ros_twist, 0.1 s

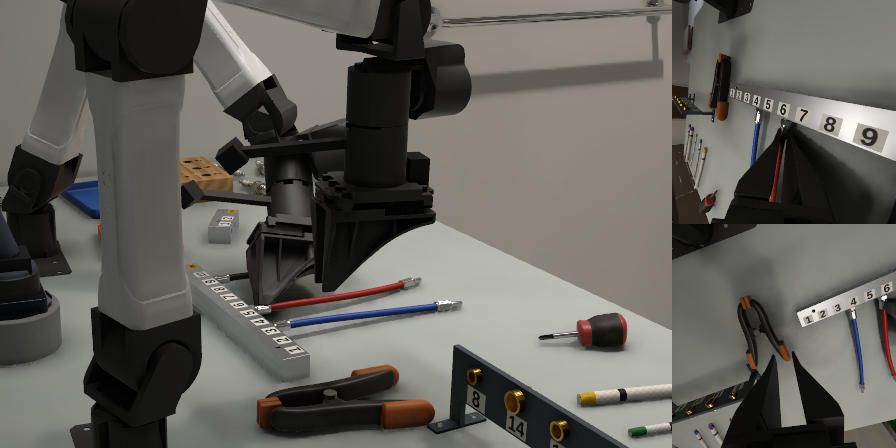R 267 -210 920, -2 0 -100, 8 100 0, 21. L 269 -14 824, -17 -71 -68, -9 70 -71, 10. Camera -97 -1124 1278, 36 88 -30, 93 -37 2

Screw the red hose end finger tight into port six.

right_twist: {linear: {x: 0.000, y: 0.000, z: 0.000}, angular: {x: 0.00, y: 0.00, z: 0.00}}
right_gripper: {position: 0.021}
left_twist: {linear: {x: 0.002, y: -0.012, z: 0.001}, angular: {x: -0.04, y: -0.05, z: -0.02}}
left_gripper: {position: 0.025}
